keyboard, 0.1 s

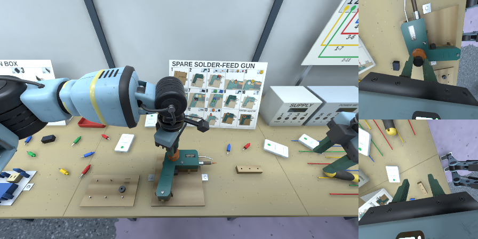R 395 333 182, 0 100 0, -25 0 -97, 50. L -21 387 249, -1 100 0, -43 -1 -90, 25. Base. Head 0 45. Camera 497, 0 71 71, 100 0 0

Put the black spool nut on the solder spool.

L> f1 x6
